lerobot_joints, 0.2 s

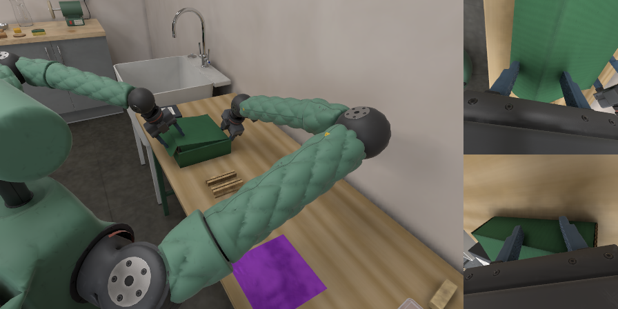R joints 117 37 -121 105 -68 44 93, 805 -59 46, 19 42 -89, -53 -71 -45, 60. L joints 112 49 -104 133 82 -64 -39, 624 83 92, 36 -27 -89, 72 -53 45, 68. Torso joints 451. Base. Camera -87 -479 702, 73 31 -61, 42 -91 3
{"right_j1.pos": 116.6, "right_j2.pos": 36.6, "right_j3.pos": -121.2, "right_j4.pos": 104.8, "right_j5.pos": -68.5, "right_j6.pos": 43.8, "right_j7.pos": 92.5, "right_grip.pos": 54, "left_j1.pos": 112.4, "left_j2.pos": 48.6, "left_j3.pos": -103.8, "left_j4.pos": 132.6, "left_j5.pos": 81.9, "left_j6.pos": -64.2, "left_j7.pos": -39.0, "left_grip.pos": 62, "t1.pos": 451.3, "forward.pos": 0.0, "left.pos": 0.0, "turn_left.pos": 0.0}

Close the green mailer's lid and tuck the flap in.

{"right_j1.pos": 116.6, "right_j2.pos": 36.6, "right_j3.pos": -121.2, "right_j4.pos": 104.8, "right_j5.pos": -68.3, "right_j6.pos": 43.8, "right_j7.pos": 92.4, "right_grip.pos": 54, "left_j1.pos": 111.9, "left_j2.pos": 47.4, "left_j3.pos": -104.6, "left_j4.pos": 131.5, "left_j5.pos": 84.3, "left_j6.pos": -66.1, "left_j7.pos": -40.2, "left_grip.pos": 61, "t1.pos": 451.2, "forward.pos": 0.0, "left.pos": 0.0, "turn_left.pos": 0.0}
